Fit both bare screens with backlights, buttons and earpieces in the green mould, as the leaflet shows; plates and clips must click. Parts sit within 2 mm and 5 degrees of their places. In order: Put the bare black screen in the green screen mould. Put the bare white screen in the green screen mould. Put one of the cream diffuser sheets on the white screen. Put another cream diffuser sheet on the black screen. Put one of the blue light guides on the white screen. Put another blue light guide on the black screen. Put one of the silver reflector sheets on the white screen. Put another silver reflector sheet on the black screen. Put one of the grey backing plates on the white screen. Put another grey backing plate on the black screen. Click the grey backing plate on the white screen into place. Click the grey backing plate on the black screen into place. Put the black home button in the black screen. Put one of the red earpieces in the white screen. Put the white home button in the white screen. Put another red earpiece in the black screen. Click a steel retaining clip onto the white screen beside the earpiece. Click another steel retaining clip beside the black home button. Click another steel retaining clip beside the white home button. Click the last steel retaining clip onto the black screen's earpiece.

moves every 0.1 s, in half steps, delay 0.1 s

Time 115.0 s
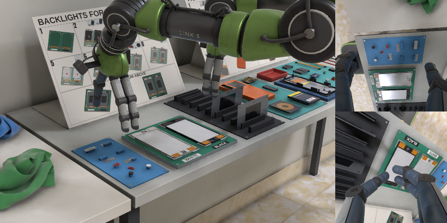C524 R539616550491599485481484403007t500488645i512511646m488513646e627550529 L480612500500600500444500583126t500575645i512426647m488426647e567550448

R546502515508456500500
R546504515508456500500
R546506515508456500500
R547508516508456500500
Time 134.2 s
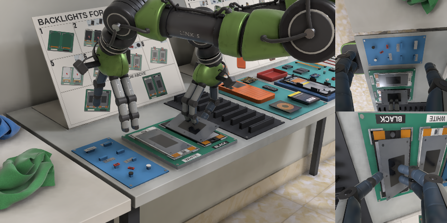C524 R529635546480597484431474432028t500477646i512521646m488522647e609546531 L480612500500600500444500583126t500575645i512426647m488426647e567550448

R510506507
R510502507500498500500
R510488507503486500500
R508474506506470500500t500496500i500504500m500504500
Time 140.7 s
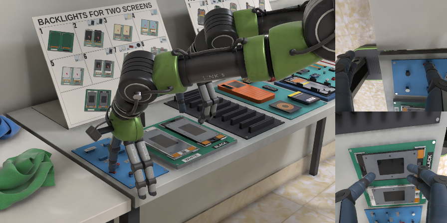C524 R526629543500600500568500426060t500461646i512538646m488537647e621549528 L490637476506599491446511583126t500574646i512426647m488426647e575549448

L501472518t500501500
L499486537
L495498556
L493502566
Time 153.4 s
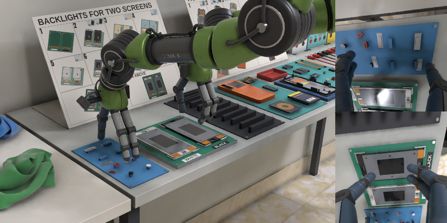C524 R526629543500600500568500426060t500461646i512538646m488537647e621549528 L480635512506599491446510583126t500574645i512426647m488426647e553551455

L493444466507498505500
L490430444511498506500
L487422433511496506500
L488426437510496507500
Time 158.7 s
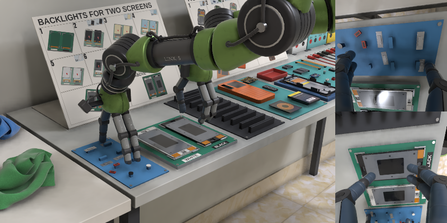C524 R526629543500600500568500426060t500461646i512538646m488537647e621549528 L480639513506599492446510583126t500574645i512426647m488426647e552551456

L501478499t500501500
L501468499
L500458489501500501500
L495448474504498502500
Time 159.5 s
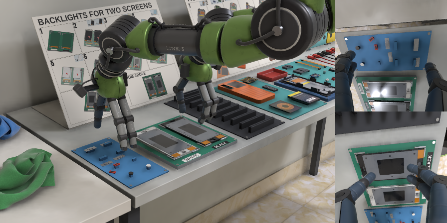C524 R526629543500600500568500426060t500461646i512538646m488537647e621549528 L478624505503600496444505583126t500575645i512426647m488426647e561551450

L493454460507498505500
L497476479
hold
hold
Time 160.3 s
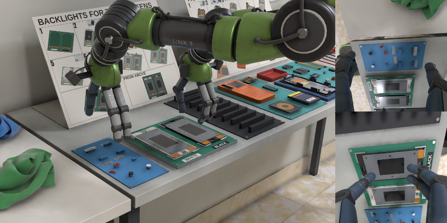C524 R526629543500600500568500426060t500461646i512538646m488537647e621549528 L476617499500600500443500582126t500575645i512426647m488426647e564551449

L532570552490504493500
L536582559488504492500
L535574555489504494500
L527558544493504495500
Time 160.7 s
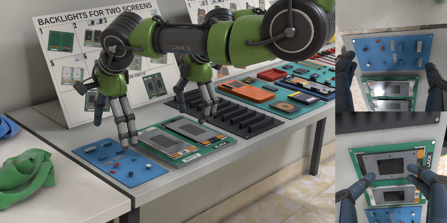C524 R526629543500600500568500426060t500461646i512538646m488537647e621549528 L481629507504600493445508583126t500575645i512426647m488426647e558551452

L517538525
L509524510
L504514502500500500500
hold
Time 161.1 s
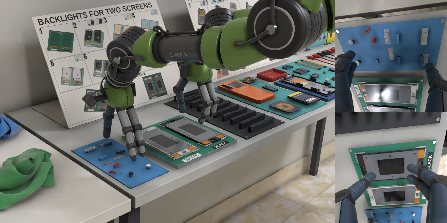C524 R526629543500600500568500426060t500461646i512538646m488537647e621549528 L483636511506599491446511584126t500575645i512426647m488426647e556551453

hold
hold
L503498500
hold
hold
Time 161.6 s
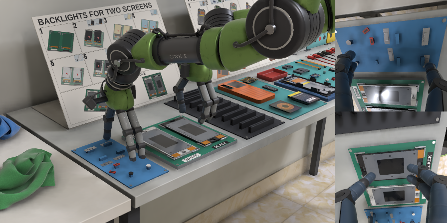C524 R526629543500600500568500426060t500461646i512538646m488537647e621549528 L483636511506599491446511584126t500575645i512426647m488426647e556551453

L501504499
L500510500
L500512500
L500510500
L503508500
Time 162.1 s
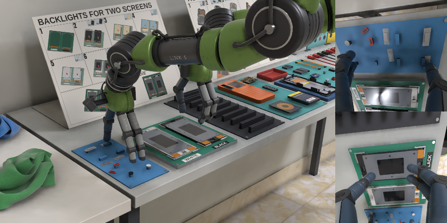C524 R526629543500600500568500426060t500461646i512538646m488537647e621549528 L483638511506599491446511584126t500575645i512426647m488426647e555551454

L503504500
L501502501500498500500
L499502501
L496502504t500499500
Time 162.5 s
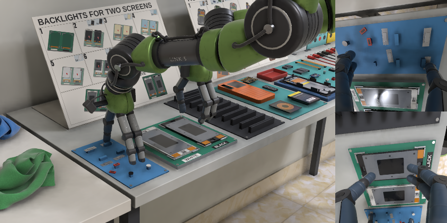C524 R526629543500600500568500426060t500461646i512538646m488537647e621549528 L483638511506599492446510584126t500576645i512426647m488426647e555551454

L493502507
L491502508
L488502508
Lt500501500
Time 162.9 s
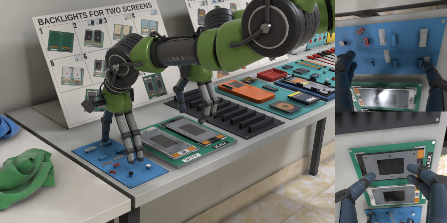C524 R526629543500600500568500426060t500461646i512538646m488537647e621549528 L481639513506600492446510583126t500574646i512426647m488426647e553551455

L497500503
L500494500
L501486499
L501474499
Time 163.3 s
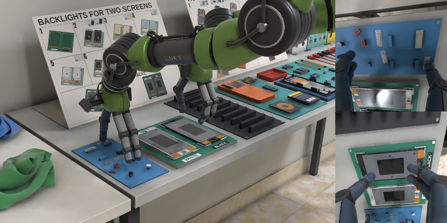C524 R526629543500600500568500426060t500461646i512538646m488537647e621549528 L481638513506600492446510583126t500575645i512426647m488426647e553551456

L500462497
L498452483503500503500
L492444464507498505500
L487430441510498507500
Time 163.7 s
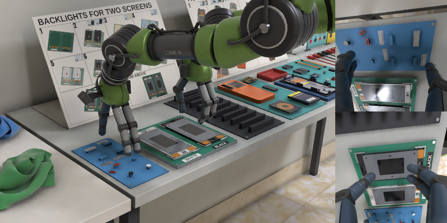C524 R526629543500600500568500426060t500461646i512538646m488537647e621549528 L480632512505600492446509583126t500575645i512426647m488426647e556551453

L483420431511496509500
L484426436510498507500
L488442449508498506500
L493466469
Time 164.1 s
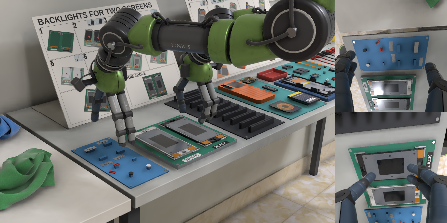C524 R526629543500600500568500426060t500461646i512538646m488537647e621549528 L477620501501600499444501583126t500575645i512426647m488426647e564551449

L498484486
hold
hold
hold
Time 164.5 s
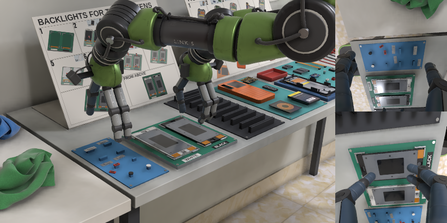C524 R526629543500600500568500426060t500461646i512538646m488537647e621549528 L476617499500600500444500583126t500575645i512426647m488426647e565551449

R487502482 Lt500496500i500504500m500504500
R469504466 Lt500488500i500512500m500512500
R446508447 Lt500488500i500512500m500512500
R432510435 Lt500489500i500511500m500511500
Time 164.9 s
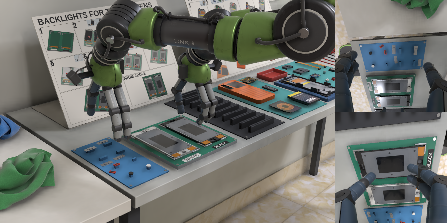C524 R523630540500600500568500426060t500461646i512538646m488537647e616548527 L476617499500600500444500583115t500567646i512435647m488435647e565551449

R426514429 Lt500489500i500511500m500511500
R429516432 Lt500489500i500511500m500511500
R448522450 Lt500489500i500511500m500511500
R469526469 Lt500489499i500511498m500511498
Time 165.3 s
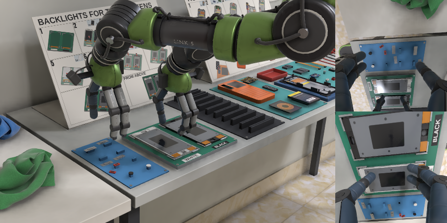C524 R510633528500600500568500426060t500461646i512538646m488537647e600543523 L476617499500600500444500583088t500553646i512448647m488448647e565551449

R489526485 Lt500489494i500511493m500511493
R499522496 Lt500489488i500512487m500512487
R501516499 Lt500488485i500512486m500512486
R501516501500498500500 Lt500489490i500511491m500511491
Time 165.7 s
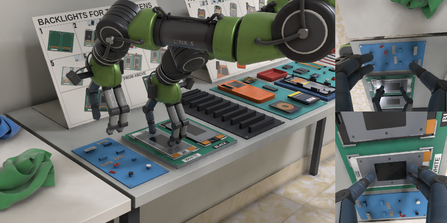C524 R507637526500600500568500426060t500461646i512538646m488537647e595540522 L476617499500600500444500583057t500538637i512464637m488464637e565551449

R503518500 Lt500489495i500511496m500511496
R503524500 Lt500490498i500509499m500509499
R506524500 Lt500488499i500513499m500513499
Rt500498500i500499501 Lt500497499i500502499m500502499
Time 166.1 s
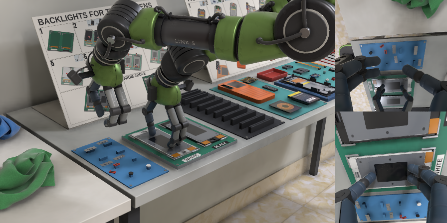C524 R507638526500600500568500427060t500462645i512539646m488539646e593539522 L477617499500600500444500583031t500525630i512477631m488477631e565550449

R504512499i500498501m500499501 Lt500491495i500506497m500506497
R506502500 Lt500495500i500504500m500504500
R512484508 Lt500497501i500504501m500504501
R526468519t500498501 Li500500501m500500501
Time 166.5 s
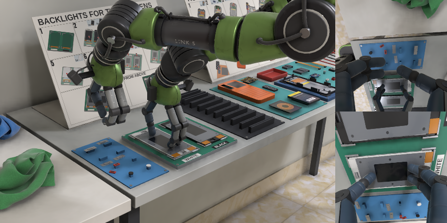C524 R507638526500600500568499427060t500461645i512538646m488538646e594540522 L476617499500600500444500583016t500516628i512484630m488484630e565551449

R549464542 Lt500492496i500506498m500506498
R574474562t500501500 Lt500499500i500501500m500501500
R589488576t500501500 Lt500496498i500503499m500503499
R586498576i500501500 Lt500503502i500499501m500499501
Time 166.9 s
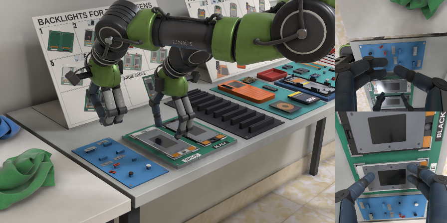C524 R515633533500600500568500427061t500460646i512537647m488538647e610547526 L476617499500600500444500583009t500513627i512487629m488487629e565551449

R564510558 Li500499501m500499501
R540522537 L501500499500502500500t500503502
R518526516 L506506495500514500500
R510524505 L513514488500528500500
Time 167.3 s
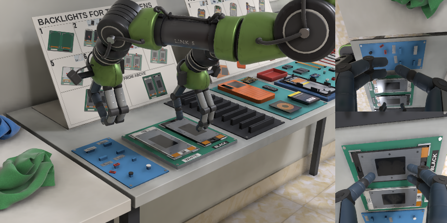C524 R525635543500600500568500427061t500461646i512538647m488538647e618549528 L476617499500600500444500583012t500515629i512486630m488486630e565551449

R503518500 L519520485500540500500
R503516500 L522522485500544500500
R504518499 L522520485500546500500
R504524499 L520522487500546500500
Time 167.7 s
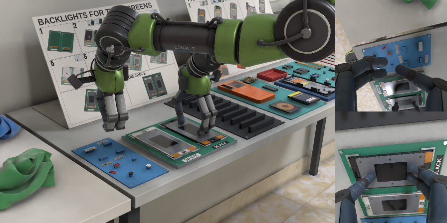C524 R525637543500600500568500427061t500461646i512539647m488538647e617548528 L479620496500600500464500593013t500516629i512486630m488486630e565550449

R504526499i500499500 L518522487500546500500
R504522499 L518524487501546499500
R506512500 L516522485501546499500
R506500500 L516522485500546497500
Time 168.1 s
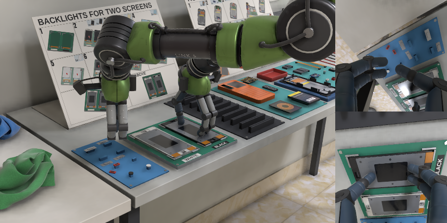C524 R525638543500600500569500427061t500461645i512539646m488539646e617548528 L483624494500600500491500600013t500516629i512486630m488486630e564551450

R508478503m500499501 L516522485499546499500
R512450508t500495500i500504501m500504501 L519522485500544500500
R522416518t500487500i500513500m500513500 L522520485500544500500
R536398530t500480500i500521500m500521500 L525520483500546500500
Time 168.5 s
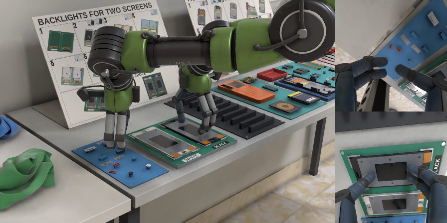C524 R526633544500600500568500427065t500458646i512540647m488540647e621550528 L485628491500600500517500598013t500516629i512486630m488486630e563551451

R556404549t500478500i500523500m500523500 L523520484500546500500
R571422565 L522522485500546500500
R583444578m500507499 L520526487500544500500
R588458587m500502499 L519530485499544499500
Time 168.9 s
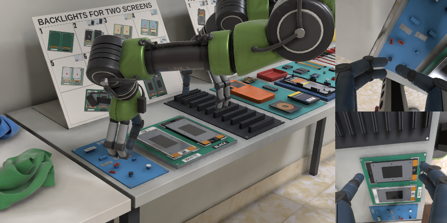C524 R535618552500600500568500427113t500435646i512564647m488564647e634551528 L489632489500600500543500590013t500516629i512486630m488486630e561551451

R588466587 L518536487499538499500
R584470583 L515538489500530500500
R571476568 L510530493
R555482550 L504514496500508500500
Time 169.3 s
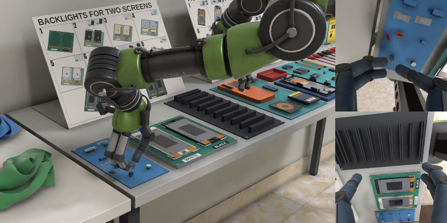C524 R550612567500600499568500427115t500434646i512565647m488565647e644551525 L491638487500600500562500579013t500516629i512486630m488486630e558551452

R533490530 L501504499
hold
hold
hold
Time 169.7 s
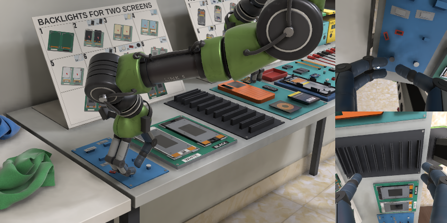C524 R555611572500600500568500427115t500434646i512565647m488565647e646551524 L491639487500600500563500578013t500516629i512486630m488486630e557551452

hold
L501506499
L501514499
L501518499
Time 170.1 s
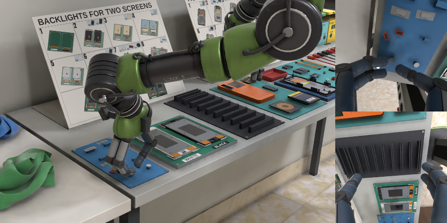C524 R555611572500600500568500427115t500434646i512565647m488565647e646551524 L491640487500600500563500578013t500516629i512486630m488486630e557551452

L501518499
L501512499
L503508500
L503502500500500503500
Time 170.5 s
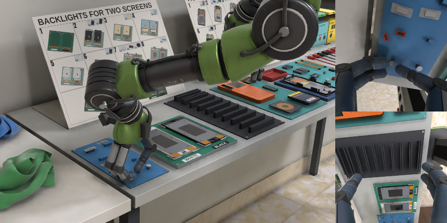C524 R555611572500600500568500427115t500434646i512565647m488565647e646551524 L491643486501600500563500578013t500516629i512486630m488486630e556551453

hold
hold
L501500499500500500500
hold
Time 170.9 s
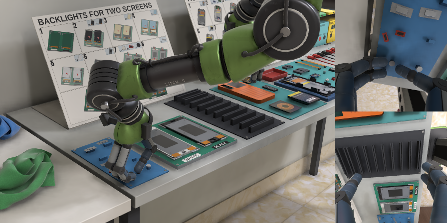C524 R555611572500600500568500427115t500434646i512565647m488565647e646551524 L491643487500600500563500578013t500516629i512486630m488486630e556551453

hold
hold
L500498500
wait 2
Lt500495500i500505500m500505500
hold
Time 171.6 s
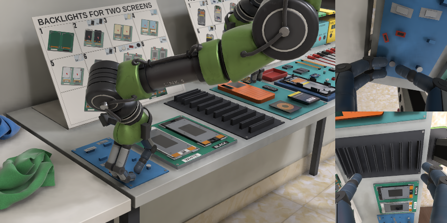C524 R555611572500600500568500427115t500434646i512565647m488565647e646551524 L491643487500600500563500578011t500515629i512487630m488487630e556551453

Lt500495500i500505500m500505500
Lt500495500i500505500m500505500
Lt500500501i500500501m500505500
Lt500500499i500501500m500500499
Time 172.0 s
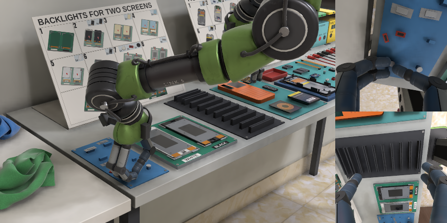C524 R555611572500600500568500427115t500434646i512565647m488565647e646551524 L491643487500600500563500578001t500510630i512491631m488493631e556551453

Lt500498498i500502498m500500499
Lt500497498
L501496499
L501488499i500502499
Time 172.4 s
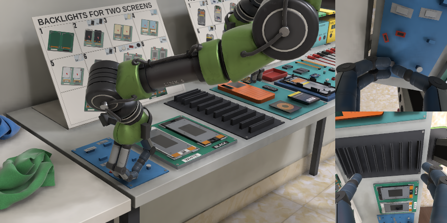C524 R555611572500600500568500427115t500434646i512565647m488565647e646551524 L491643487500600500563500578000t500509628i512491630m488493630e556551453

L507474505
L515456511
L538452530501502499500
L564466555501506499500
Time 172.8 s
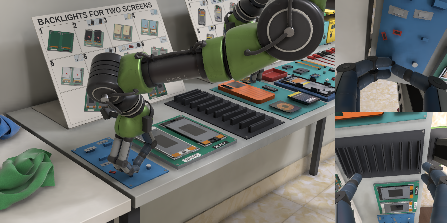C524 R555611572500600500568500427115t500434646i512565647m488565647e646551524 L493637488500600500563500578000t500509628i512492630m488493630e560551452

L589484576503508497500
L600494585503510497500
L604498589504508496500
L604500589504508496500
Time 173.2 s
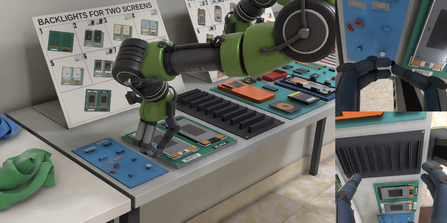C524 R555611572500600500568500427115t500434646i512565647m488565647e646551524 L509635502501600501567499574000t500509628i512492630m488493630e566550447

L604500589506508497500
L605500588506508497500
L604500589507508496500
L601502586506508495500
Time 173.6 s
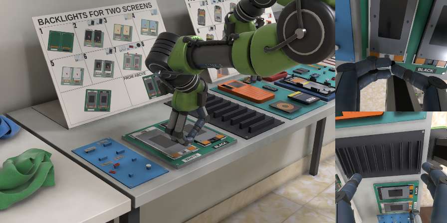C524 R555611572500600500568500427115t500434646i512565647m488565647e646551524 L526635517503600502570496571000t500509628i512492630m488493630e566550443

L586510573504508496500
L562522552
L536526530503504497500
hold
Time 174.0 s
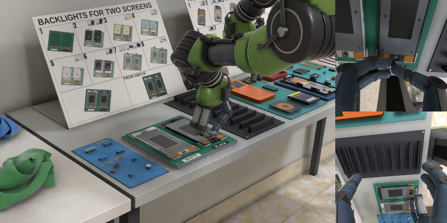C524 R555611572500600500568500427115t500434646i512565647m488565647e646551524 L538638528504600503573495568000t500509628i512492630m488493630e562550444

hold
hold
L501500499
hold
hold
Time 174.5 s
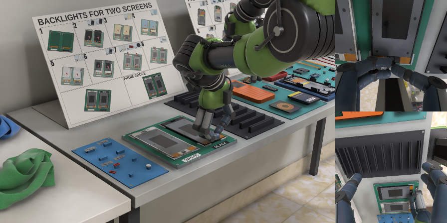C524 R555611572500600500568500427115t500434646i512565647m488565647e646551524 L539639528505600504573493568000t500509628i512492630m488493630e562551445

L500504500i500501500
L500508500
L500510500t500500501
L500508500m500499500
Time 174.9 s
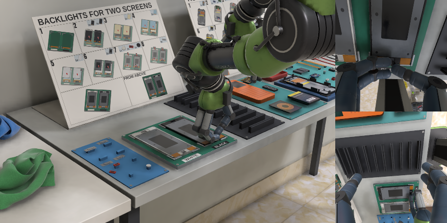C524 R555611572500600500568500427115t500434646i512565647m488565647e646551524 L538640529505600504573493568000t500509629i512492630m488493630e561551445

hold
L501502499m500500501
hold
L501500499
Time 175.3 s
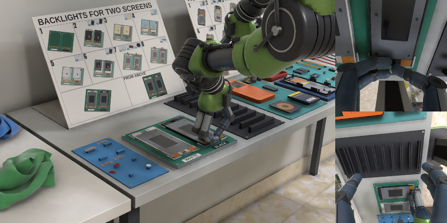C524 R555611572500600500568500427115t500434646i512565647m488565647e646551524 L538641529505600504573493568000t500509630i512492630m488493630e561551446

Lt500501500i500499500m500498500
Lt500504500i500496500m500495500
Lt500506500i500494500m500493500
hold
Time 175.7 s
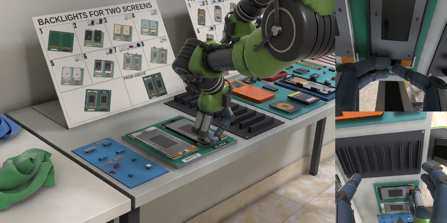C524 R555611572500600500568500427115t500434646i512565647m488565647e646551524 L538641529505600504573493568007t500513630i512489630m488489631e561551446

Lt500503500
hold
L501492499
L499484496t500501500i500498500m500499500
L486472488
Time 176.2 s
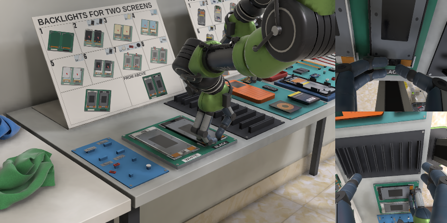C524 R555611572500600500568500427115t500434646i512565647m488565647e646551524 L538641529505600504573493568013t500515630i512486630m488486631e561551445

L468464477t500501500m500499500
L436470461501498499500
L410482447
L391494435
